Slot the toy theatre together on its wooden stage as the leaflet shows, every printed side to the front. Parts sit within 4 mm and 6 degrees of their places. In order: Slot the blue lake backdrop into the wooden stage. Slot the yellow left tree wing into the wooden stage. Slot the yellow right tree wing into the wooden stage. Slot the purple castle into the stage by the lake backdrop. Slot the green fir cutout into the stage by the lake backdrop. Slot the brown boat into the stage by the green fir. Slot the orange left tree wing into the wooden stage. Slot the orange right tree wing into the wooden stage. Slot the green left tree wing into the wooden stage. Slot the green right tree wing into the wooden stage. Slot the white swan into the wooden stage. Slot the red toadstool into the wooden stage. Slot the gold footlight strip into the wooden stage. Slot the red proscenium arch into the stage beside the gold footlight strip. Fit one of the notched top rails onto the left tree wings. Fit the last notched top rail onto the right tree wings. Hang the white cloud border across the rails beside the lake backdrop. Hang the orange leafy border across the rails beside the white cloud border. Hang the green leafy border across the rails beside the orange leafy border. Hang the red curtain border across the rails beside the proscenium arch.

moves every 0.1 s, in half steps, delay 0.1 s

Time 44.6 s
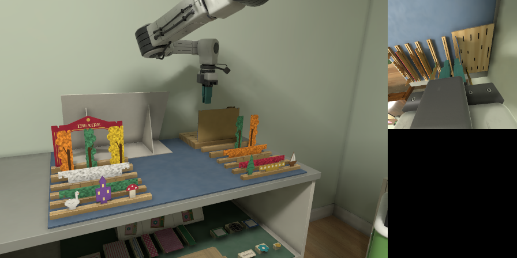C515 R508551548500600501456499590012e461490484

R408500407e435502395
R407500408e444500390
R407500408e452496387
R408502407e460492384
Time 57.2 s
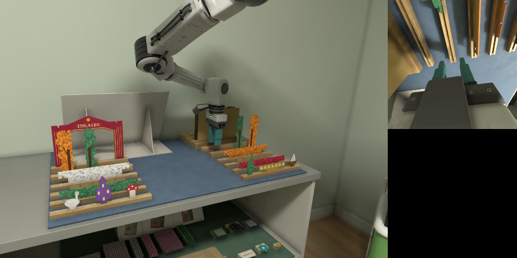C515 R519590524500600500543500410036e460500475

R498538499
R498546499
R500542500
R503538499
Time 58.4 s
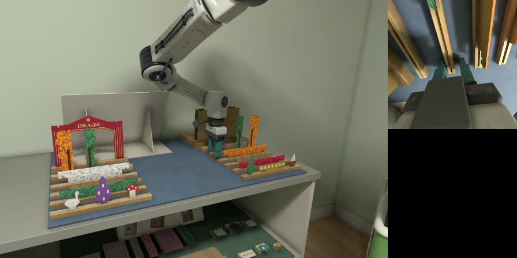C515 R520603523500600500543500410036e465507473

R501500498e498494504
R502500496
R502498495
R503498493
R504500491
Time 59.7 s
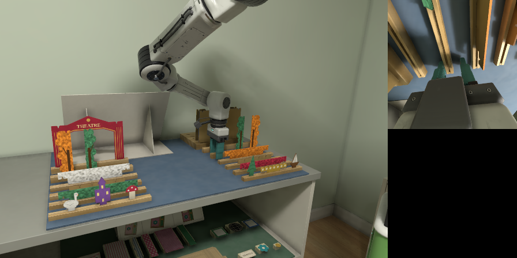C515 R521602519499600502543502410038e463507472

R517500472
R517502472
R517502472
R514502478
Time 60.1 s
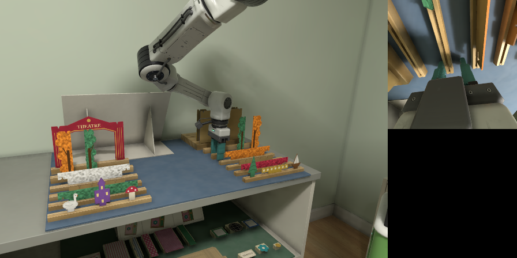C515 R522602517499600502543502410038e463507471

hold
R513502482
R511502485
R509500489
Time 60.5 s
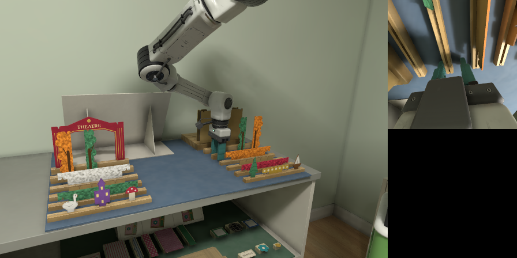C515 R522602517499600502543503410038e463507471

R507494494
R505482494
R504468495
R504458495
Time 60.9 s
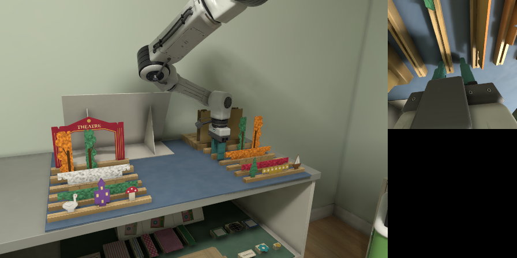C515 R522601517499600501543501410037e463507471

R504456495
R500474500
R500490500
hold
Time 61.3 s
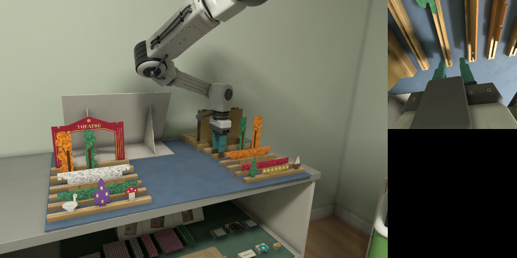C515 R523594517500600500543500410036e460504471

hold
hold
R494510508500502500500
R491520516e505500509
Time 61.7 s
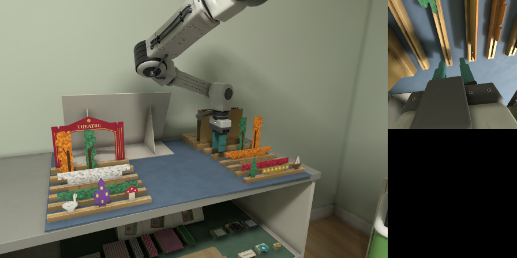C515 R523593517500600500543500410036e460504471

R492526514500502500500
R497528507
R499528502
R500526500
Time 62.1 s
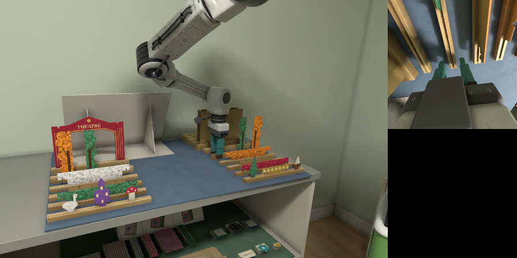C515 R521599519500600500542500409036e462505473

R502516495
R504504491
R503498493
R503498493
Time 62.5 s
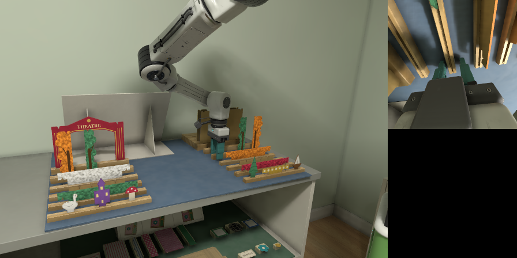C515 R522602518500600500542500409036e463507472

R503500493
R504500491
R505500489
R506500485
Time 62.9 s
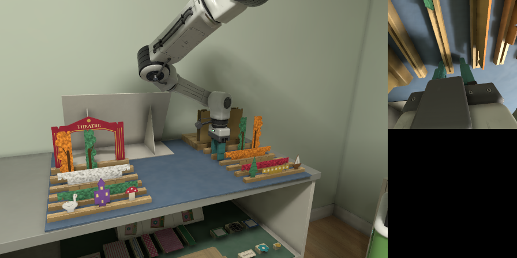C515 R522602517500600500542500409036e463507471

R509500480
R511500476
R513498471
R516500470
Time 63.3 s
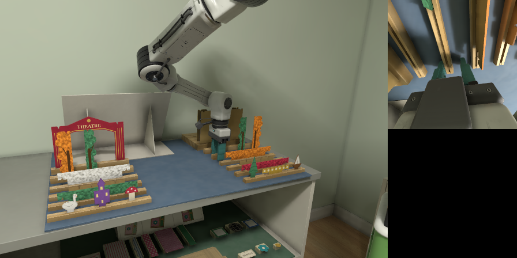C515 R522602516499600502542502409038e463507471

R514500473
R512500477
R512500479
hold
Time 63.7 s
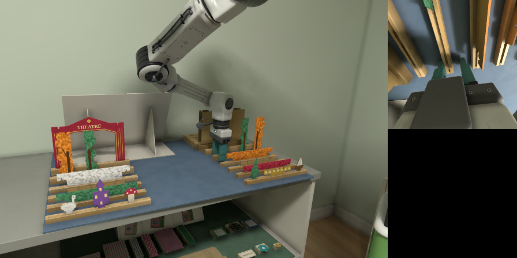C515 R523602514499600502541502409038e462508470

R510500483
R508500488
R503500497
R499498508
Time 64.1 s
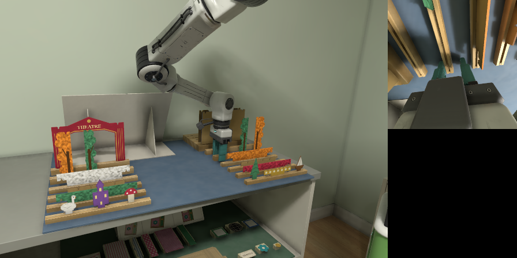C515 R523602514499600502541502409037e462508470

R497488512
R497476512
R497462507e487476510
R498454504
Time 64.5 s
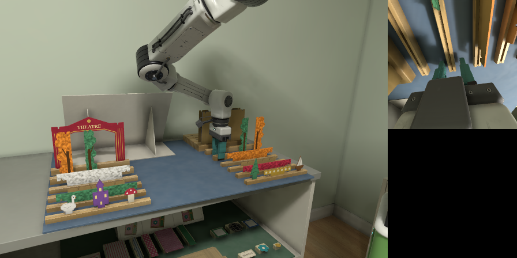C515 R523599516500600500542500409036e461505471

R499466502
hold
hold
hold
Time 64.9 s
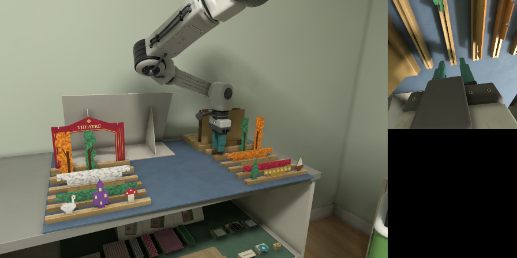C515 R522593516500600500542500409036e460503472

hold
R488494484500490500476
R472486465500476500500
R451480443500460500500
R435476425500448500500
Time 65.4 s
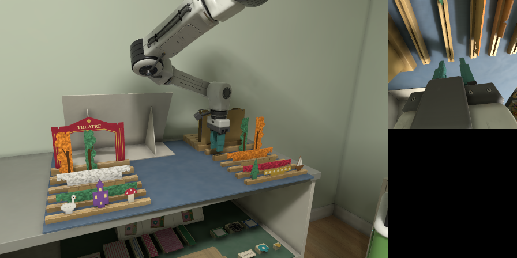C515 R520592513500600500549500413036e457503468

R425474412500438500500e446486380
R422472409500436500500
R422472409498434499500
R421474408498434499500
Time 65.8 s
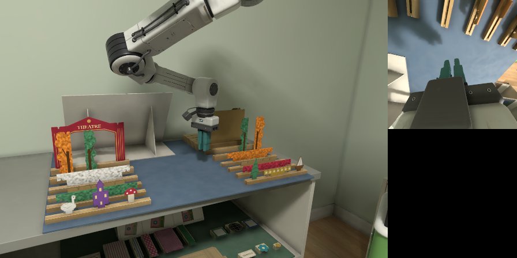C515 R505586496500600501581500441012e446500443

R421474406498436499500
R423474407499436502500
R422474409499434502500e507460361
R422474409498434499500
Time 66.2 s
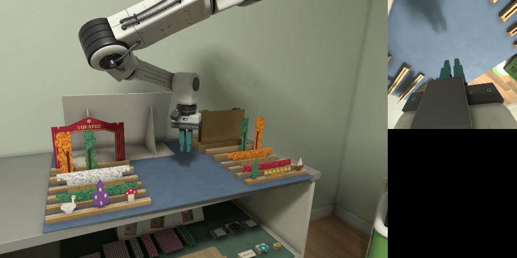C515 R488581476500600501599500485012e443495411

R422474409498436499500
R421474408500436500500
R421474408500434500500
R421476408500434500500
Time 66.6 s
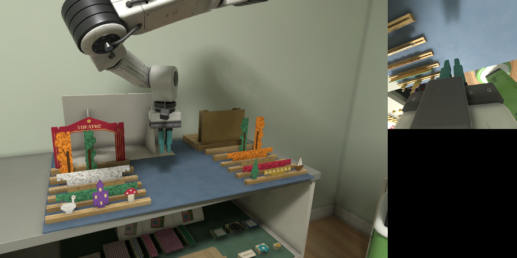C515 R471575457500600500594500533012e449485383

R422476409500436500500
R423474407500436500500
R421474408498434499500e556464433
R422476410498434499500
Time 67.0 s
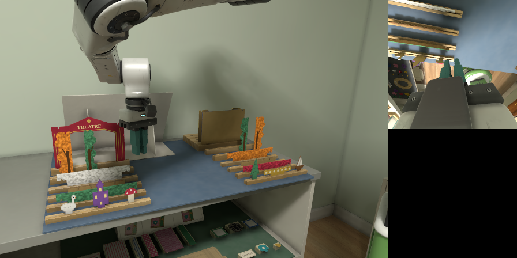C515 R452569434500600500563499577012e466476358

R426478415499440502500
R437482424499448502500
R454488447500462500500
R473494468500476500500
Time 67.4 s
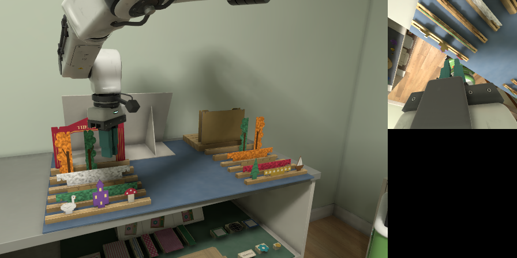C515 R439565419500600500530500595012e473473352

R487498485
R494498493499496502500
R496500498
hold
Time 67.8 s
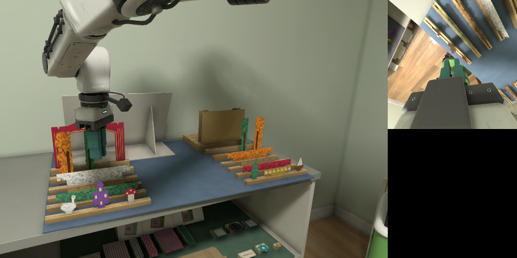C515 R435565414500600500519500598012e475473350

R500500500500500500500
hold
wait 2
R502506501500490500500
R502514501500478500500e502510501
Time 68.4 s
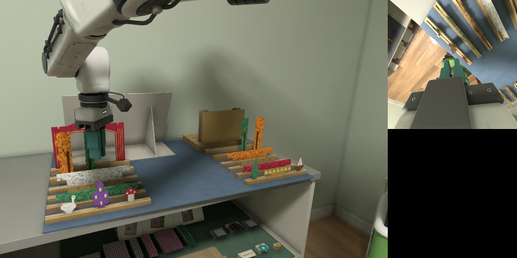C515 R435565414500600500518500598012e475473350

R500524500500466500500e503520503
R500532500500456500500e506532505
R502536501500450500500e511540505
R502536501500450500500e510540507
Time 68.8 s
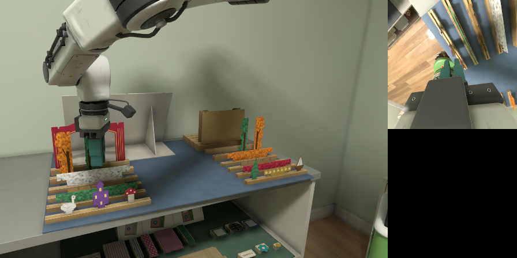C515 R435571414500600500490500600012e476477351

R502534501500454500500
R501532498500462500500
R500534500500478500500
R500534500
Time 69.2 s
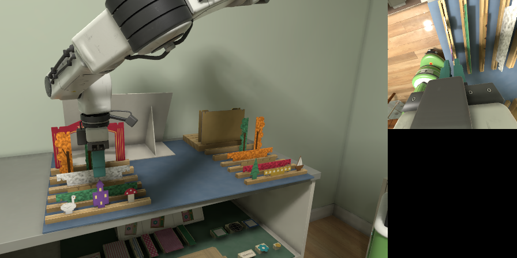C515 R435578414500600500461500592012e479485352

R502522501
hold
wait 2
R500498500500500500488
hold
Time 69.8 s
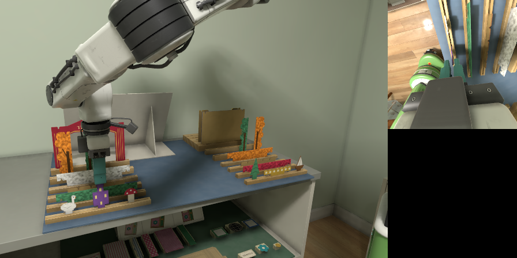C515 R435582414500600500460500591012e479489353

hold
hold
hold
hold
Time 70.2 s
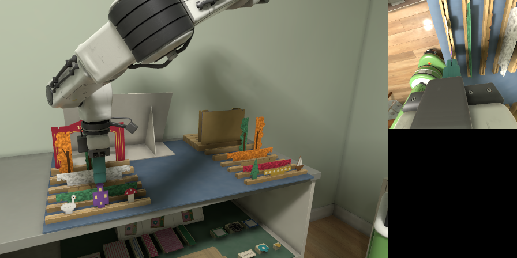C515 R435582414500600500460500591001e479489353

hold
R500500500
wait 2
R500478500
R501456503
R508450512500506500500e492470492
R518454528500516500500e484468497
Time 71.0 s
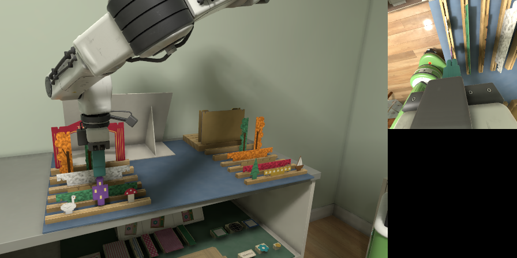C515 R436575415500600500461500592001e479485352

R537456556500534500500
R554456581500550500500
R566458597500558500500
R568460603500560500500e432486551
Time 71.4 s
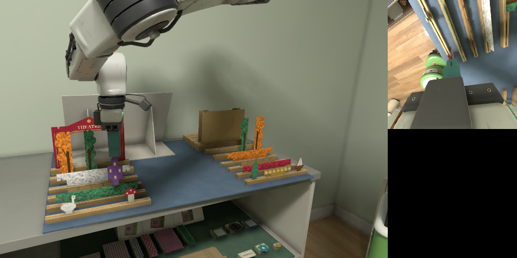C515 R444567428500600500487500599001e473481354

R567462604501562498500e422488566
R569462605501562498500e421496579
R569464605501562498500e421502594
R570464603500562500500e421500609
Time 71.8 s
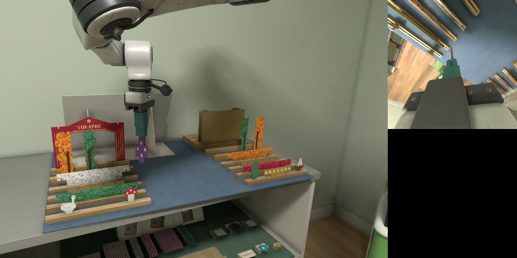C515 R459558450500600500532500595001e458479367

R570464603500562500500e425500624
R569464605501562498500e434500635
R569464605501562498500e444500646
R569464605500562500500e454496653
